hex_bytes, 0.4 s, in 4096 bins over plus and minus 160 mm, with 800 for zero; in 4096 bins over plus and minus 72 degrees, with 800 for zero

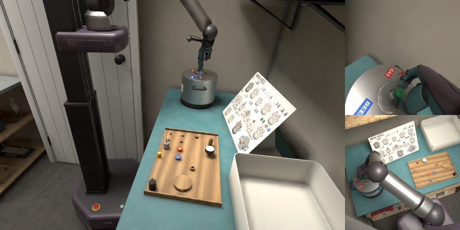R 187 370 1216, 1 100 0, 4 0 100, 30, tips 15 24 124, 24 69 125, 6 69 125, -10 42 59, -21 40 55. Base. Camera 1394, 2 51 86, 100 -4 0

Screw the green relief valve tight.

7FA8007FB8077F9360B167FF80D8008008008008008008008027FA8267FA800817800800800
